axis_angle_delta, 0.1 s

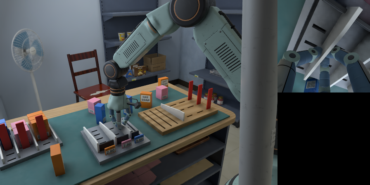R 457 191 909, -2 1 -100, 6 100 1, 0, tips 0 -10 146, 5 5 145, -5 5 145. Base. Camera -195 536 1378, 76 -52 -40, -57 -82 -3

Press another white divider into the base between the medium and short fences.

position: 0.0 0.0 -0.7; rotation: 0.02 0.94 0.34 0.2; gripper: 3.4; thumb: 0.0 2.8 -1.9; index: -2.9 -2.1 -2.9; middle: 2.9 -1.9 -2.8
